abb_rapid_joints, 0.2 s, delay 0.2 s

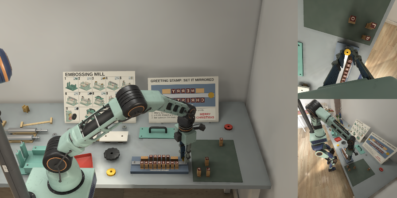R joints 84 49 32 89 -31 51 -162, 287 -491 868, 0 0 -100, -86 -52 0, 24. Torso joints 358. Base. Camera -854 -426 2015, 81 7 -58, 5 -100 -4
MoveAbsJ [83.9,49.2,32.0,89.1,-31.2,50.7,-161.8], vmax, fine, tool0;
g_MoveTo 24.5;
Set_torso [358.1];
Set_base [0.0,0.0,0.0];

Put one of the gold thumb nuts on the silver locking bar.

MoveAbsJ [83.5,49.7,31.2,90.1,-31.9,48.7,-160.6], vmax, fine, tool0;
g_MoveTo 18.7;
